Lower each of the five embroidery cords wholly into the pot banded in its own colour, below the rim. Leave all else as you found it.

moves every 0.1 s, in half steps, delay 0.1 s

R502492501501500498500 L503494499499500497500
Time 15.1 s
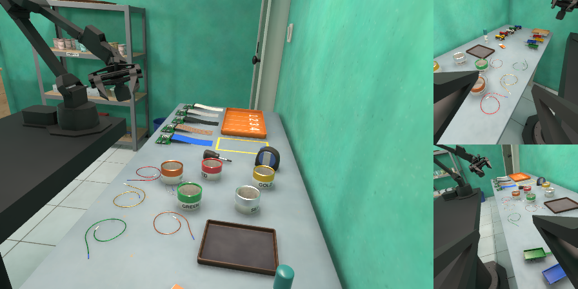C524 R424549287519532593598495481066 L438550430543539419410520462066

L504502498500498500500
L506516494503498507491
L509538489506494513500
L516560482510490518490
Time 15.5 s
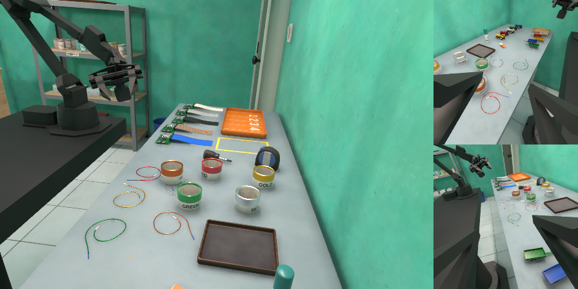C524 R424549287519532593598495481066 L438551430543540419410520462057

L525578473515484521500
L535594465519480526489
L539606458524480531500
L542610453525480532490
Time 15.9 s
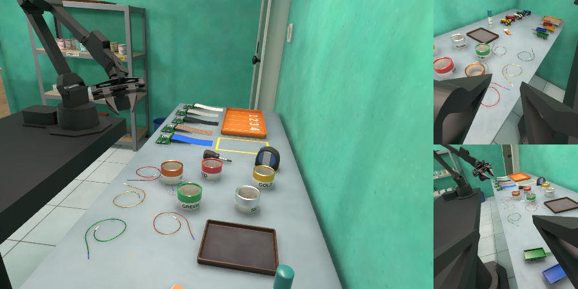C524 R424549287519532593598495481066 L442564426544552427411512456036

L546612451525480532500
L545612452524480531496
L545604452520480529500
L549590450516482524500
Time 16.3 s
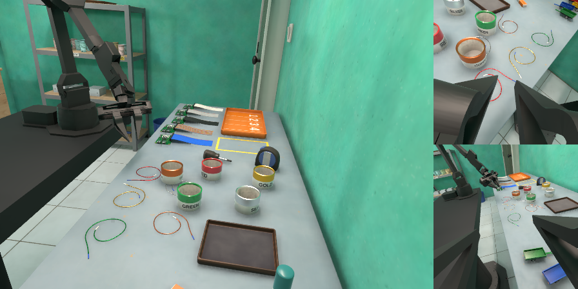C524 R424549287519532593598495481066 L448581420540569439415504448022

L546566451511486516500
L542542458505490508500
L530520469
L521506480500496500500
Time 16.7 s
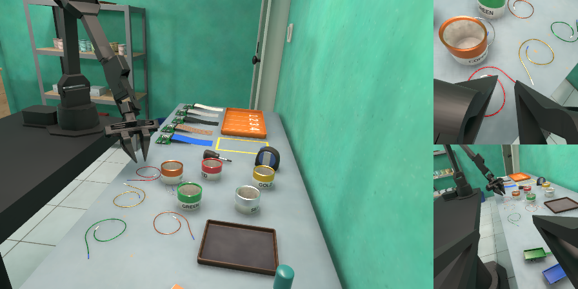C524 R424549287519532593598495481066 L454592413538576447419499442022

hold
hold
L507496492499500497497
L507512492498500499496
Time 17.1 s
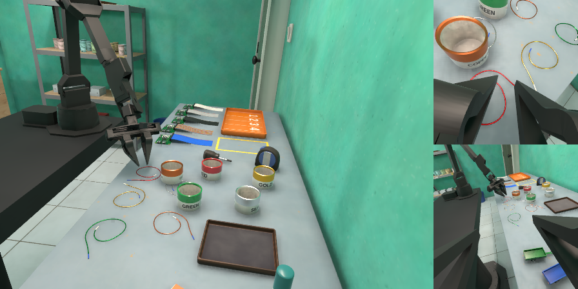C524 R424549287519532593598495481066 L455593412538576448420499440022

L507528492500500500500
L508534495
L508528495500498500497
L509520494
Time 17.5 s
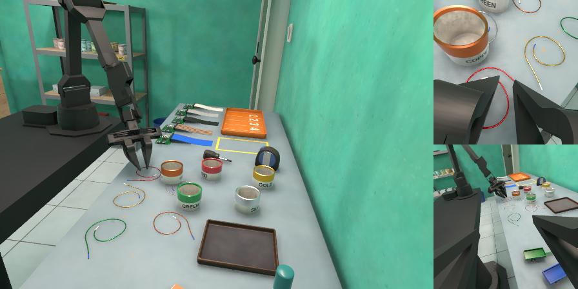C524 R424549287519532593598495481066 L455598412537577448419500441015

L508514495498498499497
L506510494
L506506494496500500497
L506500494
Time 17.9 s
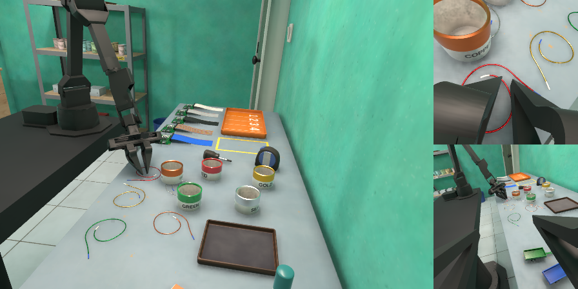C524 R424549287519532593598495481066 L455601413538577449420500440008

L508494495497500498500
L507490497
L507490497498500496497
hold
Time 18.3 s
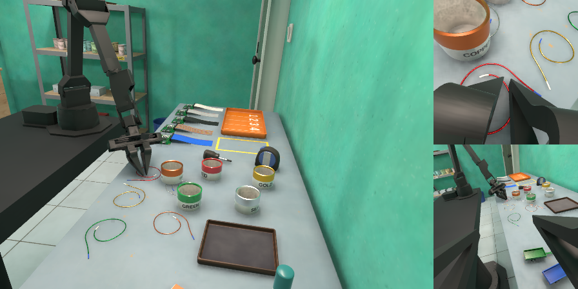C524 R424549287519532593598495481066 L455601412537577448420499440000

hold
L505490496
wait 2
L503492495497500498512
L503494495497500498511
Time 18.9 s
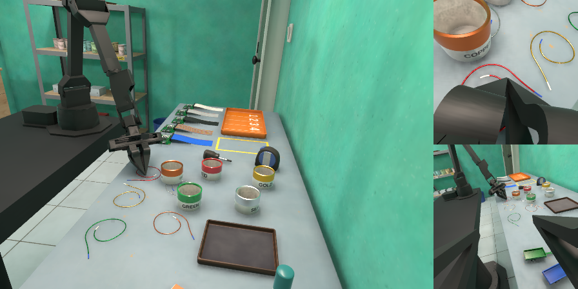C524 R424549287519532593598495481066 L456601412538577449420499440000

L500500496
L500506496498500499509
L499504497
L499500497
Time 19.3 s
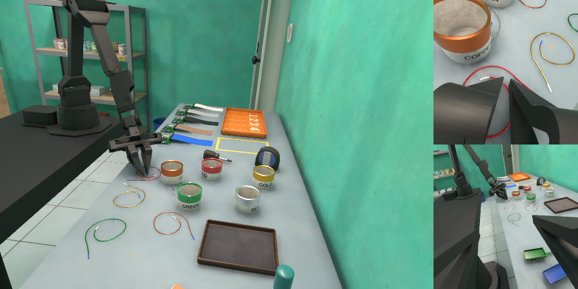C524 R424549287519532593598495481066 L456602412538576448420499440008

hold
L499494497498500499497
hold
hold
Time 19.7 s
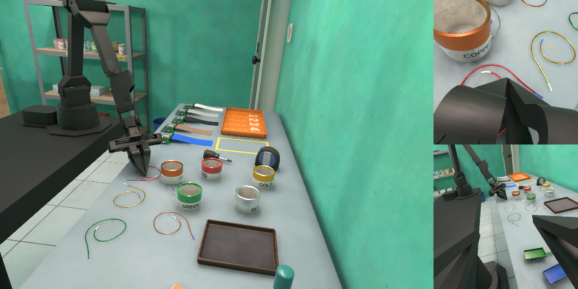C524 R424549287519532593598495481066 L456602412538577448420499440000

hold
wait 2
L499494497498502499512
L499496497
hold
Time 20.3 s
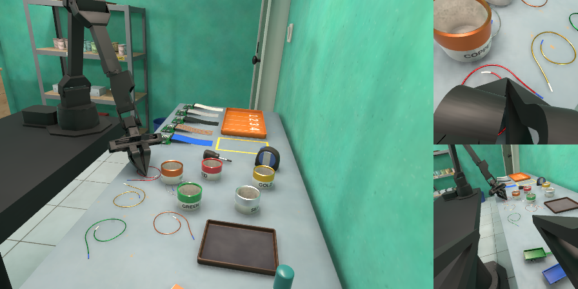C524 R424549287519532593598495481066 L456602412538577448420499440011

hold
hold
L501500498
L501502498498500499497
L500504500
